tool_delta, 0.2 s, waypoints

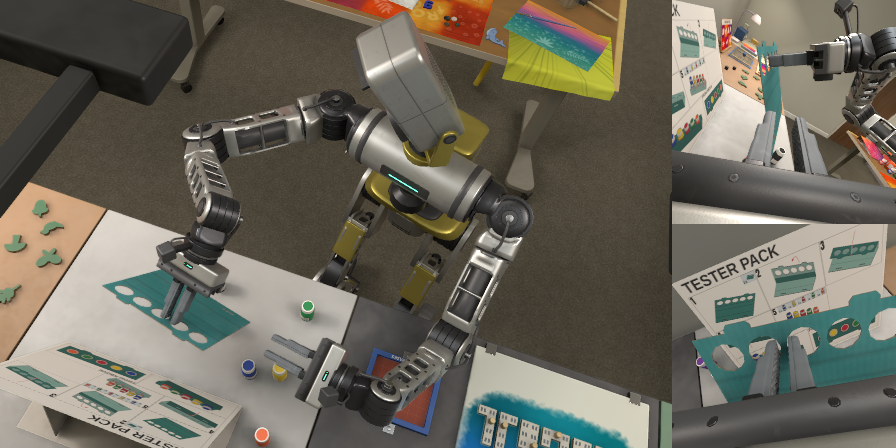R -217 951 352, -39 65 -65, -86 0 52, 11. L -31 968 301, -89 5 46, 41 -38 83, 20. Base. Camera 1240, 7 86 50, 100 -8 0

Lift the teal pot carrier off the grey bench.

R541453479494517505496 L447470511485499481500 B501500500
